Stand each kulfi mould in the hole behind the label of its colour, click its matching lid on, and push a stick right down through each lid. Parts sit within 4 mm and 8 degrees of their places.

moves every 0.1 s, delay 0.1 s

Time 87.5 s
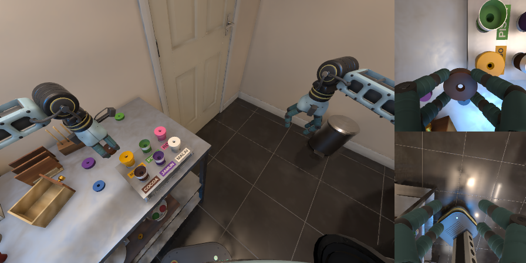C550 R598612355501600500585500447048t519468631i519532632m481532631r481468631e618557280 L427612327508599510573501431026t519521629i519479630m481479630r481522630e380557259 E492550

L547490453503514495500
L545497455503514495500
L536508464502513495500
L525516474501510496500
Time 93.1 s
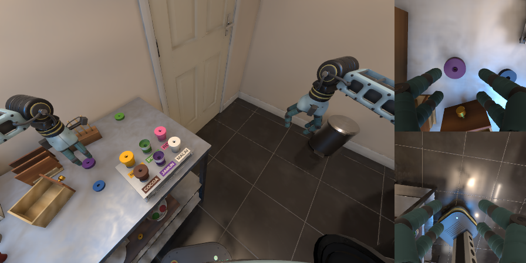C550 R598612355501600500585499447048t519468631i519532632m481532631r481468631e618557280 L392627330501600499578499438049t519532631i519467631m481467631r481532631e379560256 E492550

L500514499
L501504499
hold
hold
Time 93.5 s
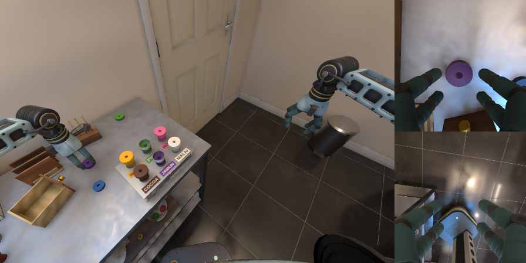C550 R598612355501600500585499447048t519468631i519532632m481532631r481468631e618557280 L391635331500600500580500440049t519532631i519467631m481467631r481532631e379562257 E492550

hold
L499507501
L499514502
L499520502
L500520501501500500500t500494500i500506500m500506500r500494500
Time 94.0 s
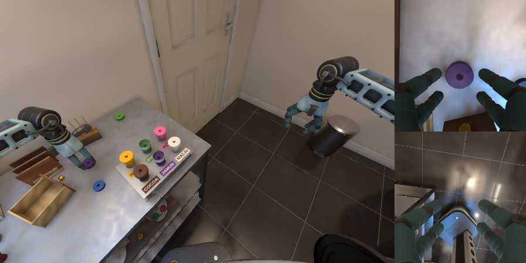C550 R598612355501600500585499447048t519468631i519532632m481532631r481468631e618557280 L391637331500600500580500440049t519532631i519467631m481467631r481532631e380563258 E492550

L500515499t500488500i500512500m500512500r500488500
L500508499t500494500i500506500m500506500r500495500
Lt500492498i500512497m500512497r500488497
L500501499t500484494i500525490m500526490r500475490
